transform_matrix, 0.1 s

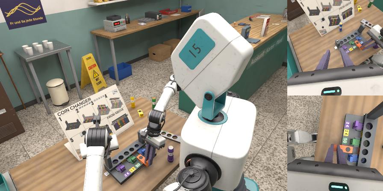R 343 24 50, 6 27 -96, 97 -26 -1, 13. L 450 213 242, 42 -35 -84, -65 -76 0, 44. Base. Camera -29 600 878, 46 -71 -53, -86 -51 -6
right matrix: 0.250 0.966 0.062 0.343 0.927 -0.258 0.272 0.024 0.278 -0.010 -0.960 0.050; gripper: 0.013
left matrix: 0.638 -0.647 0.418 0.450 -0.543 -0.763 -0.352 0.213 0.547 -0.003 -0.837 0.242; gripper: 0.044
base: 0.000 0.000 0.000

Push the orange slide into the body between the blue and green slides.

right matrix: 0.251 0.966 0.064 0.348 0.927 -0.259 0.271 0.022 0.278 -0.009 -0.961 0.047; gripper: 0.000
